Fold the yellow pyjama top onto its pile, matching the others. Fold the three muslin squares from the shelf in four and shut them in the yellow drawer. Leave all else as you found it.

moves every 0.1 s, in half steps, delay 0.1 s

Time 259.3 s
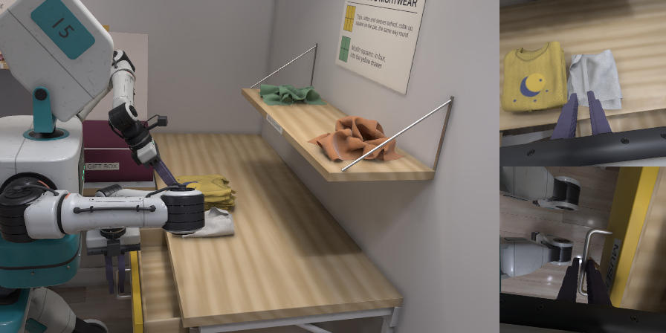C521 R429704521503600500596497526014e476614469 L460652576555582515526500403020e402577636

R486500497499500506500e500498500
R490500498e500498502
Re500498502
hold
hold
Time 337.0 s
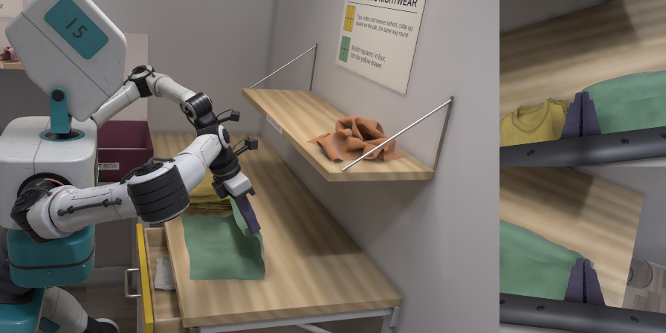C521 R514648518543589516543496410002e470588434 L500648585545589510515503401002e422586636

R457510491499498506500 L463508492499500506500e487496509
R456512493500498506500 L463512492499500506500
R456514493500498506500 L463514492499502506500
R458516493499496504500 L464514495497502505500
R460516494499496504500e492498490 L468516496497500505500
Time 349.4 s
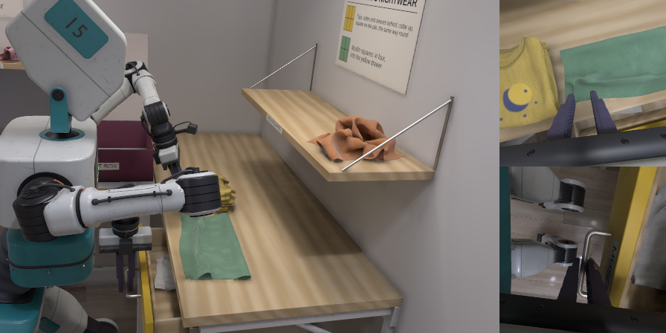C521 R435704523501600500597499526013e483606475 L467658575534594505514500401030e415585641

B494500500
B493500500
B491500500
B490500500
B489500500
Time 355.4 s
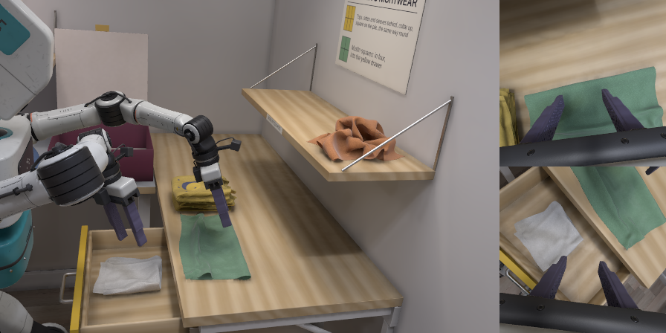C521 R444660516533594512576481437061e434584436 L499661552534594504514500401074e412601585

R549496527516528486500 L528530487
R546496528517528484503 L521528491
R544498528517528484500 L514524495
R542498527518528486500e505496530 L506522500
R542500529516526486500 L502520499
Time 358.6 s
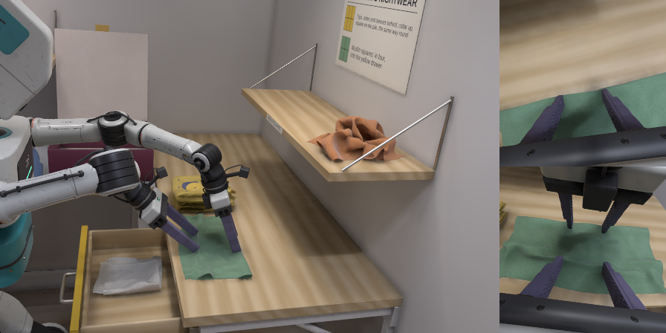C521 R478676546574566510513500401076e441598473 L505677549535594504514499401074e415610579

R500508500 L500508502
hold
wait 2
R500508500500500502490 L500508502500500502490
L500508502500500502490
L500508502500500500490
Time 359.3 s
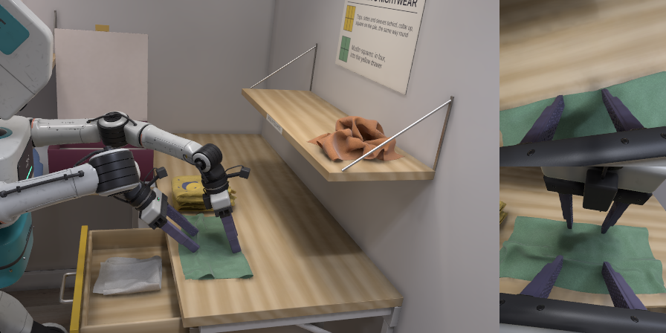C521 R478676546575566510513500401076e441598474 L505677549534594504514500401074e415611579

hold
R500510500
hold
R500508500499500504490 L500508500500500502490
L500508500500500502490
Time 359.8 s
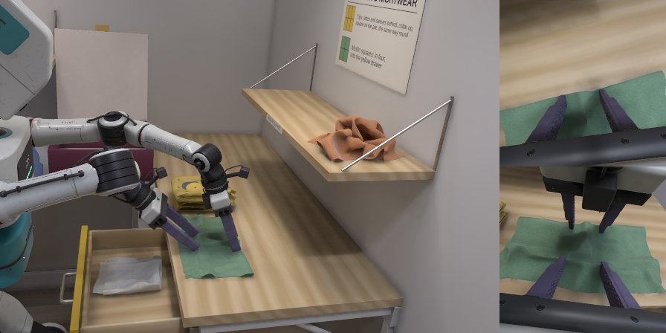C521 R478676546575566510513500401057e441598474 L505677550535594505514500401055e415610580

L500508498500500502503
hold
R500510500500498502490 L500510498500500502490
L498510500500502500490
R498508500
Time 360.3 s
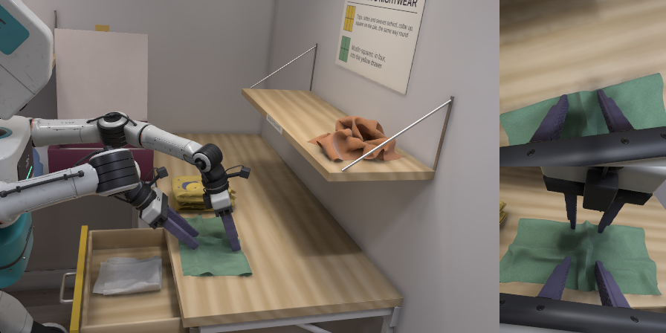C521 R478676546574566510513500401047e442598473 L505677549535594505513500401057e415610579

R498508500500500502500 L500508500500500502500
hold
R500510500
R500510500500500502490 L500510500500500500490
hold
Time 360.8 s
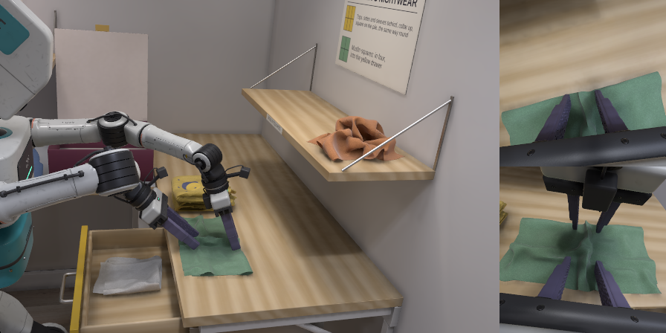C521 R478676546574566510513500401047e441598473 L505677550535594505513500401047e415610579

R500508500
hold
hold
L498508500
R498510500500500502490 L498508500500500502490
hold
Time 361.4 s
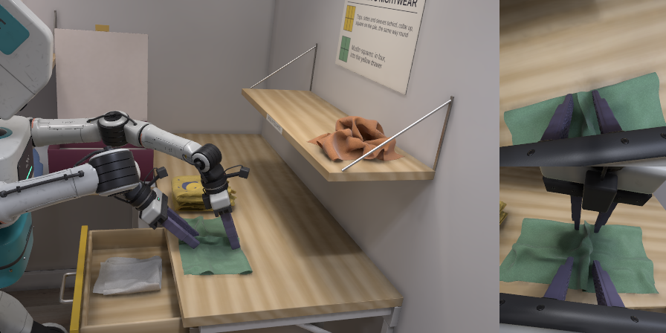C521 R478676546575566510513500401027e441598473 L505677550535594505514500401028e415610580

R498508500 L500510498
hold
R500508500499500504490 L500508500500500502490
R500510500
hold
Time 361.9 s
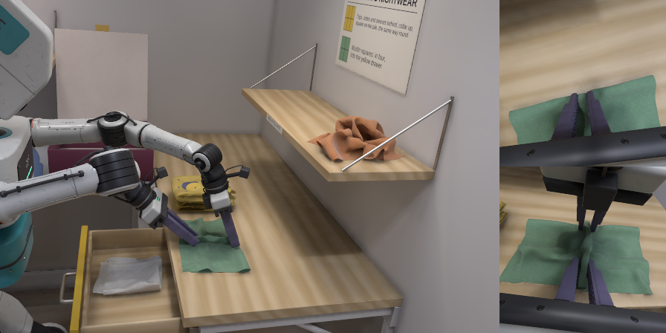C521 R478676546574566510513500401017e441598474 L505677549534594504514500401018e415611579

R498508500 L500510500
R498508500500498502491 L500510500502500500491
L500508500
R500508498500500502500
hold
R500508500500500502495 L500510500500500502495
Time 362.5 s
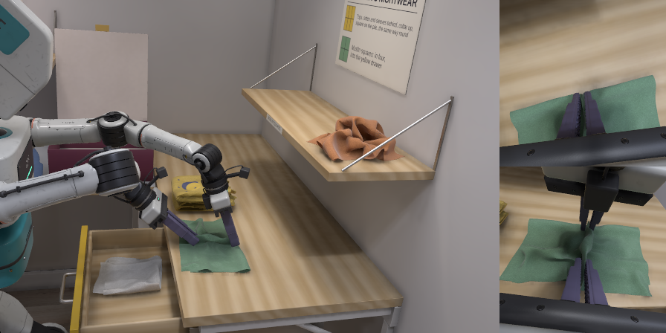C521 R478676546574566510513500401007e441598473 L505677550535594505514500401009e415610579

L500510500500500502495
R500510498
hold
L500510498
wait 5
R500502498 L498500500
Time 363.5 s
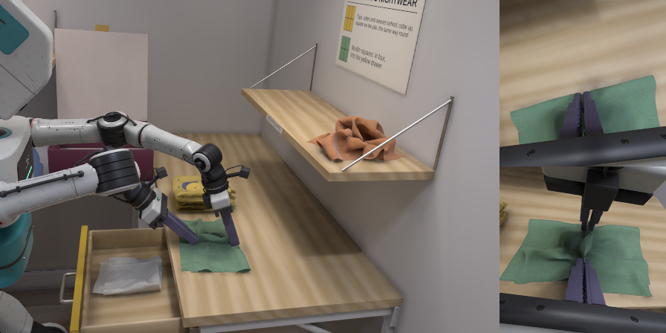C521 R478676546574566510514500401003e442598473 L505677550534594505514500401006e415611579

R500492498499500504500 L498490500
R500480500 L500480502
R498472500500502502500 L498470500500502500500
R499468498 L496466499
R500466498500500502500 L496464499
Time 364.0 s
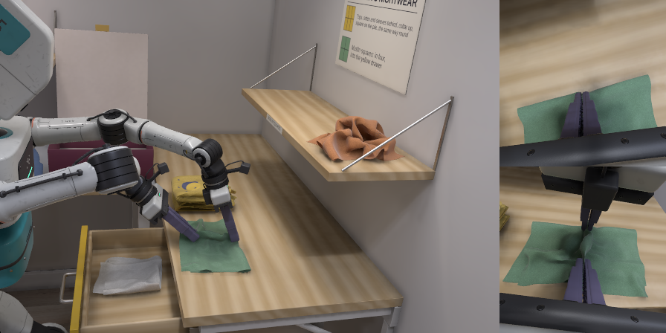C521 R478671546573568509513500401003e441595472 L505672549534594505513500401003e414607579

R499460498 L496460499500500502500
R497454497500500502500 L495454497
R493446496499500504500 L493446494500500502500
R491442494 L491444494
R492444492500500502500 L492446492500500502500
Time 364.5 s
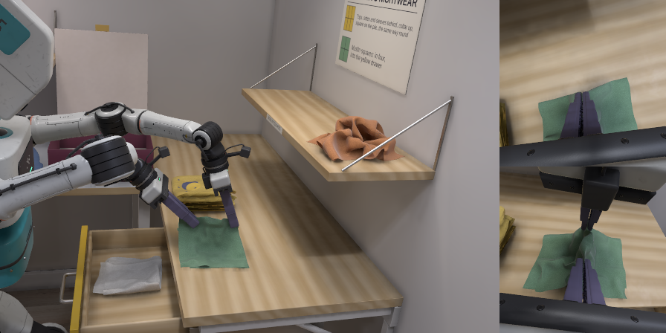C521 R477658545571569509513500401003e439588467 L503659549533594504513500401003e413601577

R490450491499500504500 L490450491
R488454489 L488454489498498501500
R488458489497500503500 L488458489497498503500
R487464486 L487462486497498505500
R486466482497500503500 L486466484
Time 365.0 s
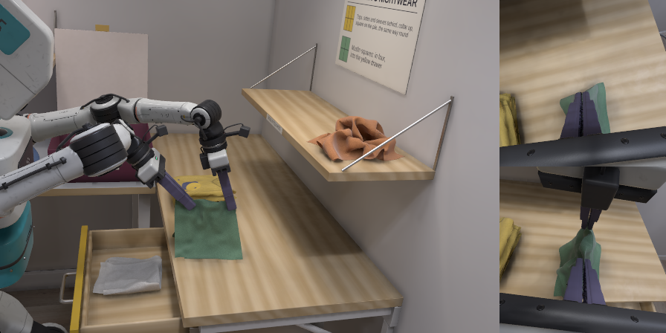C521 R474645542569571509514499401003e436582463 L500646546530595503514498401003e412596572

R482468481497498505500 L484470483497498503500
R484472481495498505500 L484474483497498503500
R491486487 L490484489497500503500
hold
R500500500 L500502500500500500500
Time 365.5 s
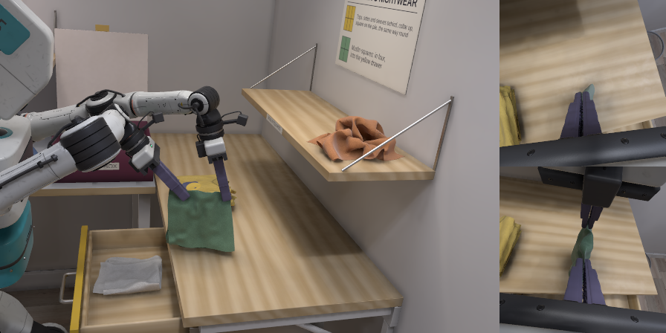C521 R470639538567574507515496401003e434579459 L497639542527596500515496401003e411594568

hold
R500500500
hold
hold
hold
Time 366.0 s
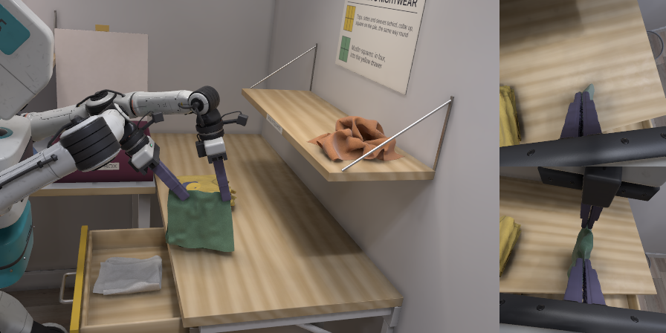C521 R471639538567574507515496401003e434579459 L497640542528596501515496401003e411594569

hold
hold
hold
hold
hold
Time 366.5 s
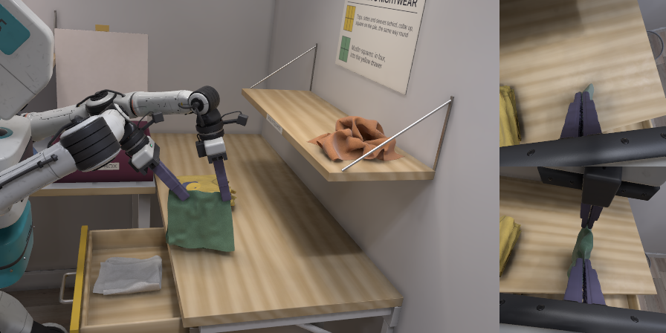C521 R471639538567574507515496401003e434579459 L497640542528596501515496401003e411594569

R499500498 L499500498
R489498481497500503500 L487498480495500503500
R477496461492500506500 L475496462491498504500
R469496451490498508500 L468496455490498506500
R467498450490498508500 L467498452490498506500
R469500451490500508500 L465498452490498506500
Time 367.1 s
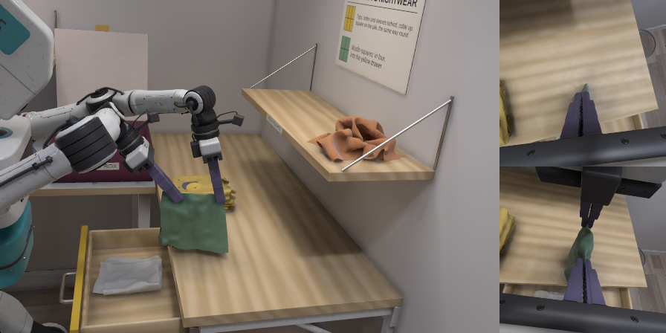C521 R465638530564577504516491402003e433577452 L491639534525597495516491402003e410592571

R469500451487500509500 L464498454490498506500
R467500450487500509500 L464500454488498505500
R465500450490500508500 L465500452488498505500
R464502449489500510500e487490472 L463500453490500508500
R460504448487500509500 L459502452490500508500
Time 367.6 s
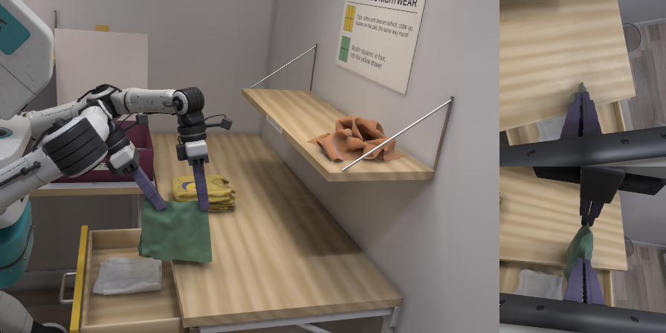C521 R456638516559581497518483403003e431575444 L482639521520597486518482403003e410591574

R456506447487500509500 L455506449488498507500
R452508446489500512500 L453508449487498509500
R454510445487500511500 L453512449489500510500
R460514448487500511500 L457514452490500508500
R467516452487500511500 L466514456488500507500
